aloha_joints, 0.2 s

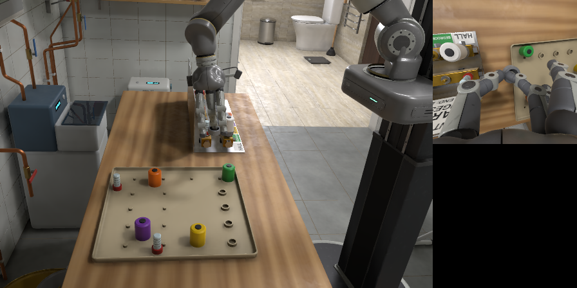R joints 32 42 14 101 -15 58 -107, 545 -137 148, -13 22 -97, 33 93 17, 0, tips 0 -13 176, 30 94 177, 0 10 178, -30 98 175. Torso joints 891. Base. Camera 891 944 677, -28 -84 -47, -96 28 6
[0.551, 0.736, 0.243, 1.759, -0.268, 1.012, -1.873, 0.00, 0.000, -0.013, 0.176, 0.030, 0.094, 0.177, 0.000, 0.010, 0.178, -0.030, 0.098, 0.175, 0.891, 0.000, 0.000, 0.000]

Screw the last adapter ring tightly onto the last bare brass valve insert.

[0.479, 0.783, 0.252, 1.752, -0.246, 0.948, -1.786, 0.00, 0.000, -0.006, 0.173, 0.030, 0.095, 0.176, 0.000, -0.001, 0.173, -0.030, 0.098, 0.175, 0.891, 0.000, 0.000, 0.000]
